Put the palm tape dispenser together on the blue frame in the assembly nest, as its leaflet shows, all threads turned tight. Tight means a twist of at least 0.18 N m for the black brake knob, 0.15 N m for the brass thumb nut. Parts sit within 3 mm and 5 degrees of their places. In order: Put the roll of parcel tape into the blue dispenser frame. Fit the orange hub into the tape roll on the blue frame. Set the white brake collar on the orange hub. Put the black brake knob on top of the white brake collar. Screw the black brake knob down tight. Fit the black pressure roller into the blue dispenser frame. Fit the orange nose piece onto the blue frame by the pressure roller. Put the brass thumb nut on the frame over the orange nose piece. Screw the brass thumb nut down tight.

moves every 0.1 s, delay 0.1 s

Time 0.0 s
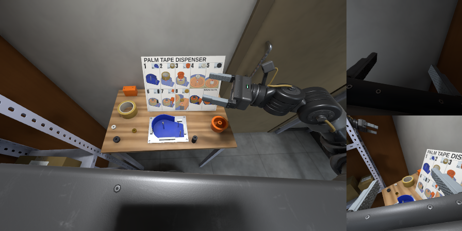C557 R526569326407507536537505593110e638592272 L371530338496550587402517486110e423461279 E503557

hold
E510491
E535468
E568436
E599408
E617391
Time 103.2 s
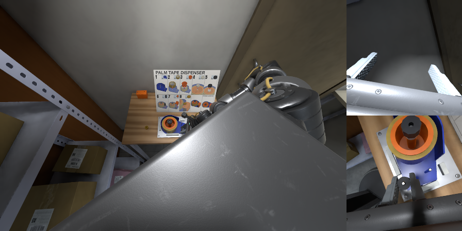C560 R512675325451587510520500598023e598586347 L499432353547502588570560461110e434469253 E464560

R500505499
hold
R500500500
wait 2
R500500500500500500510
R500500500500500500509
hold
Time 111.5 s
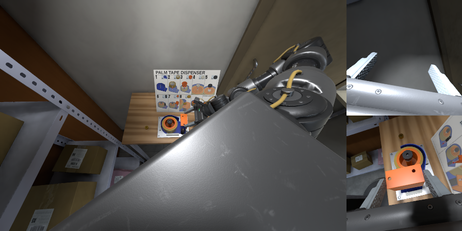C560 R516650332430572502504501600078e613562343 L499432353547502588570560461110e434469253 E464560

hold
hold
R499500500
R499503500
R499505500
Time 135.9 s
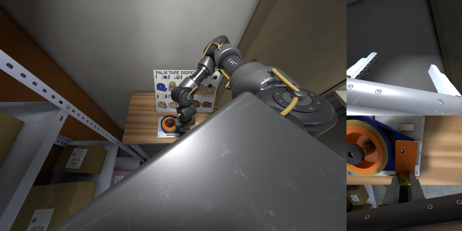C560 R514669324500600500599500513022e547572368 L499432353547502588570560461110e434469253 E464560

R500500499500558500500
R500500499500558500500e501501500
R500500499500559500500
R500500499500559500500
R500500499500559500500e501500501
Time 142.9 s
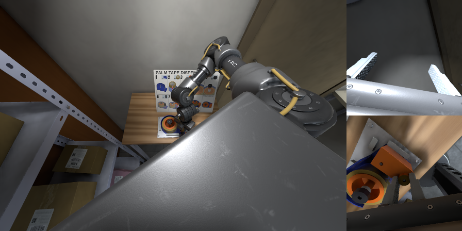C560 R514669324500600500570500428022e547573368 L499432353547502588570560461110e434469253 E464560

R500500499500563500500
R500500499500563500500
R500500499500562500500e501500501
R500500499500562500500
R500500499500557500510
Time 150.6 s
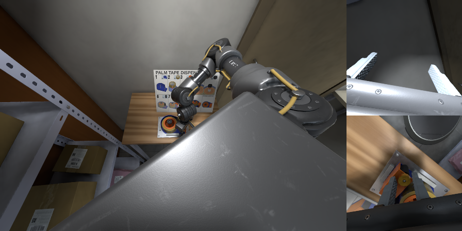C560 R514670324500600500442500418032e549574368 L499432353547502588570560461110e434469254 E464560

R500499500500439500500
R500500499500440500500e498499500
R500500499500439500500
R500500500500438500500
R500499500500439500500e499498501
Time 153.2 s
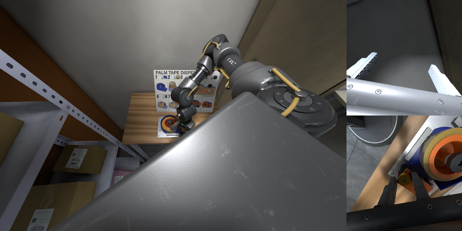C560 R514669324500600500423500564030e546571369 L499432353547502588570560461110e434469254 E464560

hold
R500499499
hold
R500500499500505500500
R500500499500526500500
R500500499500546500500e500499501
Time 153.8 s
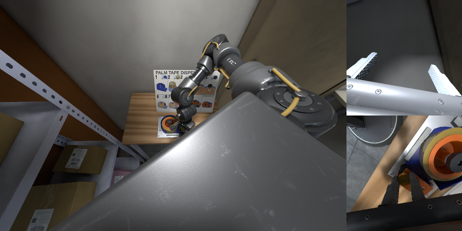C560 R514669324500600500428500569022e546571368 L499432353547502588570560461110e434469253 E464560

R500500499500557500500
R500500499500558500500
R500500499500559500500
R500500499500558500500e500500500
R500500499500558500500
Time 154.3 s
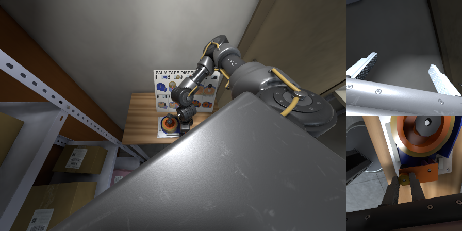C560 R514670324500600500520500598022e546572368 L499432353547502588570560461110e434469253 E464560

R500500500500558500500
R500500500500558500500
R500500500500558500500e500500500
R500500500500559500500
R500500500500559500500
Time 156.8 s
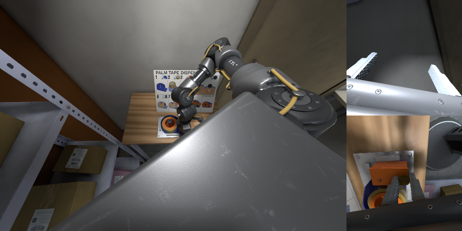C560 R514670324500600500517500402022e548574368 L499433353547502588570560461110e433469254 E464560

hold
R500500499500501500511
hold
hold
hold
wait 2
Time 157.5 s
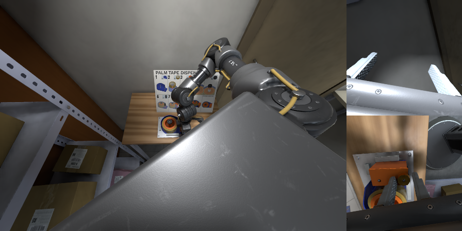C560 R514670324500600500516500401033e548574368 L499433353547502588570560461110e433469254 E464560

R500495501500499500500
R499486502501497500500
R497478504504489499540
R494476506508478496540
R491477508511469494540e437472498
R490478509512465492538e424465492
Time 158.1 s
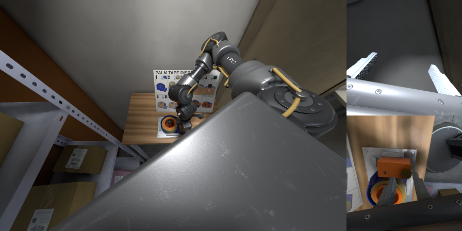C560 R512661326502600507538506408049e534565369 L499433353547502588570560461110e433469253 E464560

R490479510513463490500e419466483
R491480510512464488500e420465474
R491480510511466487500e425465467
R492480510510468487500e436470466
R493483509508474488500e454481471
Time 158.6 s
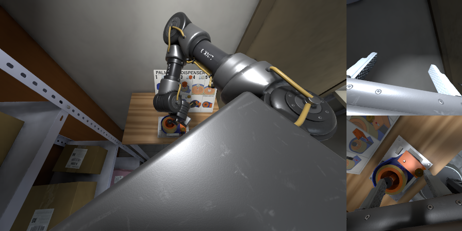C560 R508651331508595531586509450080e497548357 L499432353547502588570560461110e434469254 E464560

R493486507506481490500e469484477
R495489506504488494500e479484483
R496491504502494497500e487484488
R497494503e494489493
hold
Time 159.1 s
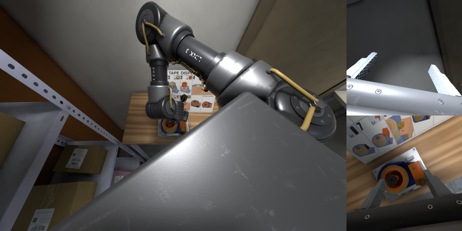C560 R505644334511591541597500474080e487540349 L499433353547502588570560461110e434469254 E464560

R500499500500500500500
hold
hold
hold
hold
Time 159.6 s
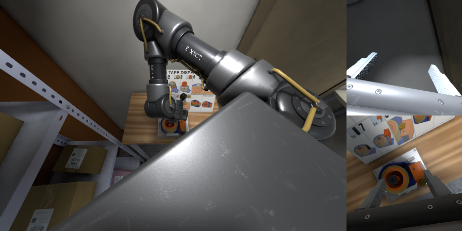C560 R505644334511591541597500474080e486539349 L499432353547502588570560461110e434469254 E464560

hold
hold
hold
hold
hold
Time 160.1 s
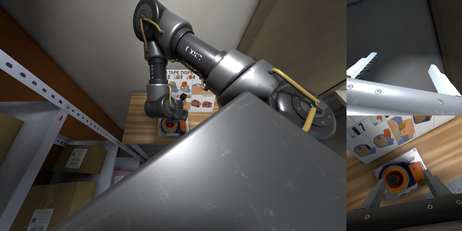C560 R505644334511591541597500474080e487539349 L499432353547502588570560461110e434469254 E464560

done
